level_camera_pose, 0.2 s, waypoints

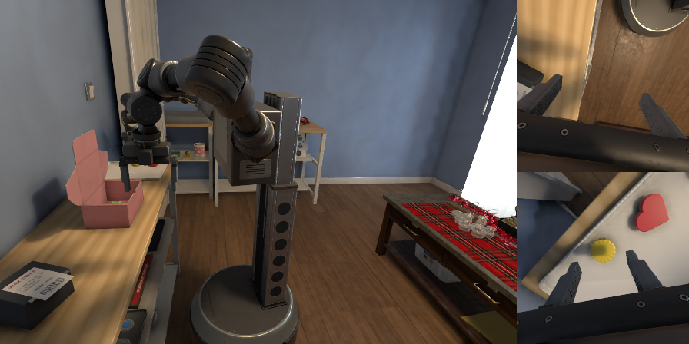R -651 501 1481, 0 100 1, 93 0 -37, 65. L -273 326 699, 0 100 0, 99 0 15, 110. Base. Camera 569, 2 36 93, 100 -5 0
R337625620500600501593500463065 L432581425500600500599500515110 B500500500

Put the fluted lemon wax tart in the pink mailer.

R337631620500600500593500464065 L432582425
